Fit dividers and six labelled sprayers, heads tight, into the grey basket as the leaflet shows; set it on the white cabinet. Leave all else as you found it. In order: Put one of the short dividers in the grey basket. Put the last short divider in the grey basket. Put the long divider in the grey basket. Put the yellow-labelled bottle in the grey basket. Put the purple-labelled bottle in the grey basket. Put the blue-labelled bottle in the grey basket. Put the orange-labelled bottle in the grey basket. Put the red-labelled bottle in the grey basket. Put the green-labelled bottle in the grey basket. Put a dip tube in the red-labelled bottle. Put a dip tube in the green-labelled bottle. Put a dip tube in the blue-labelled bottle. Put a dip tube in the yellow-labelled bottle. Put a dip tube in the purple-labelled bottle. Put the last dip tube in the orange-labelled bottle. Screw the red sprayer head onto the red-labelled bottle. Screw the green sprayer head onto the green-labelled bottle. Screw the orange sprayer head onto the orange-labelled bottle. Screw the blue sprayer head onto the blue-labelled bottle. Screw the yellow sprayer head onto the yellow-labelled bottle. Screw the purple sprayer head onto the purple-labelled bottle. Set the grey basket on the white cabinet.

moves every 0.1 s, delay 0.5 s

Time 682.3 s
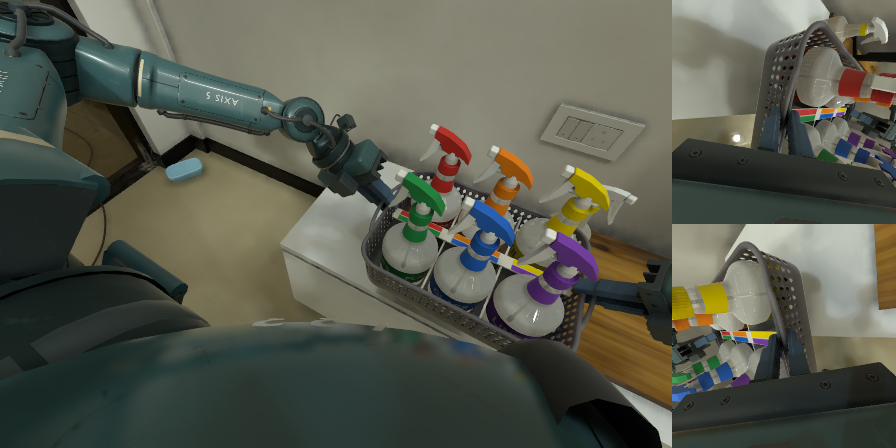C552 R595608307454570554561570462012e632554204 L530607347570570485561431461012e424540338 E532552

R479507537 L476509537502499502500
R480508536500499499500 L476510535502498502500
R480511535 L477513534
R483518530500499500500 L480519530
R487525524 L483526525
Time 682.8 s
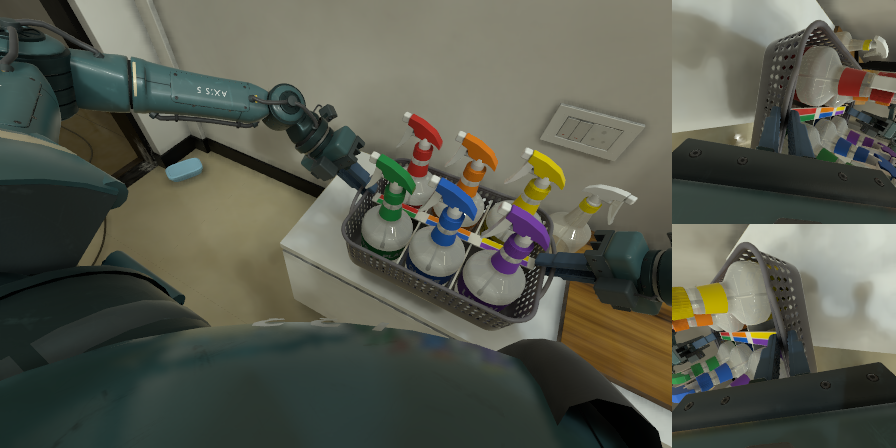C552 R585612324454571554561569462012e630559223 L520610363570569484561430462012e421544336 E532552

R491530516 L488531517
R495531509500500499500 L492532510502499502500
R499527504 L495528505
R501520501 L497521502
R502510499 L498511501
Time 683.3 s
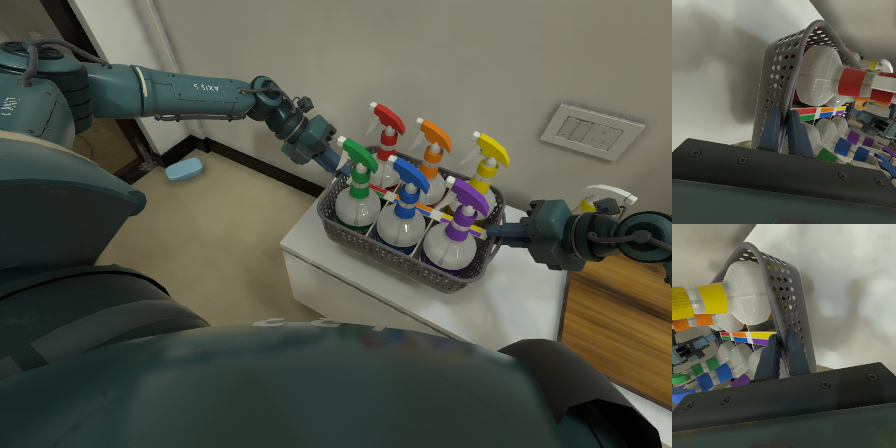C552 R574621341452570553562570463012e621566241 L509619379570569485561430463012e424550337 E532552

hold
hold
hold
R502500499 L498500501
R502503499 L498503501
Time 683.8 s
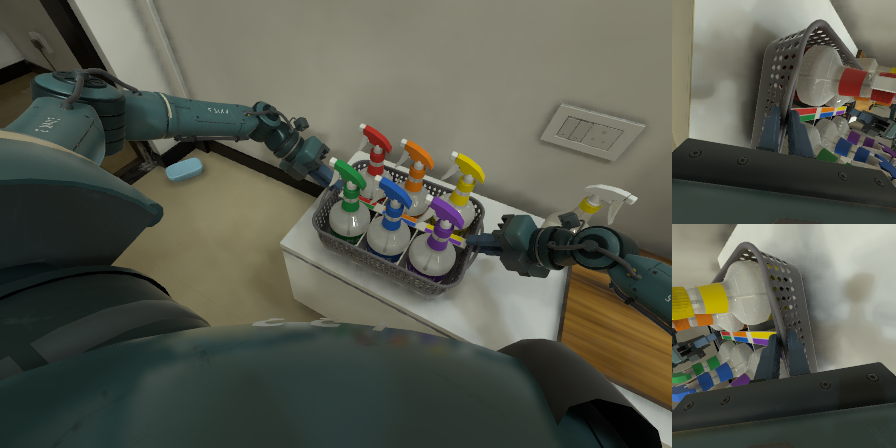C552 R573633344452570553562570464012e615573244 L507632381570570486562430463012e428557337 E532552

R502505500 L498505502
R502505500 L498505502
R502504499 L498504501
R502504499 L498504501
R502505499 L498505501
R502505499 L498505501
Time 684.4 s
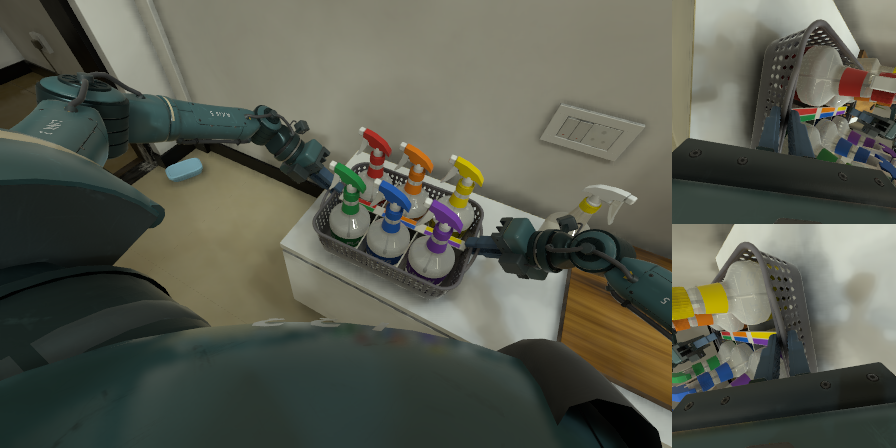C552 R573635344452570553562570464012e615574244 L507634382570570486562430463012e429558337 E532552

R503505499 L499505501
R501499500499500500500 L500498500501500501500
R501499499499500499500 L499498500
hold
hold
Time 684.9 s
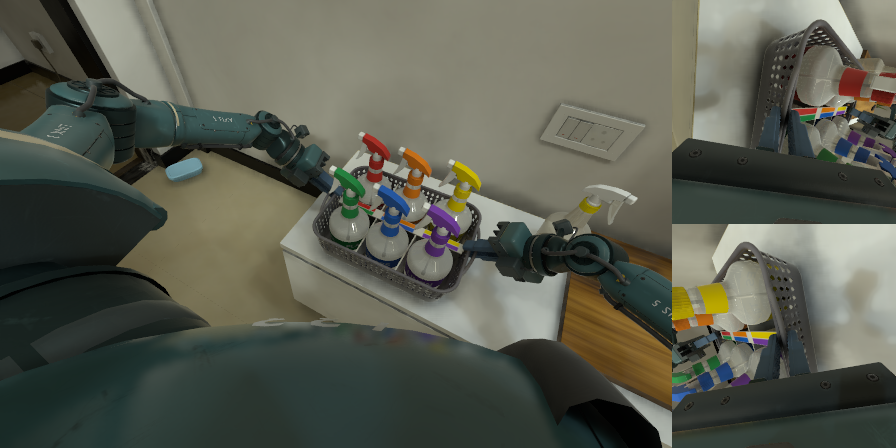C552 R572637344452570553562570464012e614575245 L507636382571570486562430463012e430559337 E532552

hold
hold
R502501499 L499500501501500502500
R502503499499500499522 L499503501500500501522
R502503499
hold
